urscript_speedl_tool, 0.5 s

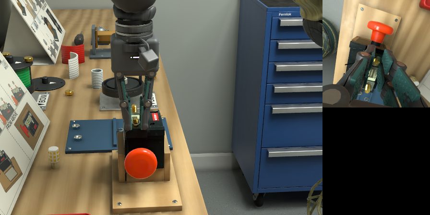R -44 380 892, 0 100 -1, -100 0 -8, 15. Camera 525, 0 38 93, 100 0 0

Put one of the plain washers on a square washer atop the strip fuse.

speedl(in_tool([0.000, 0.001, 0.000, 0.00, 0.00, -0.01]), a=5)
rq_move(190)
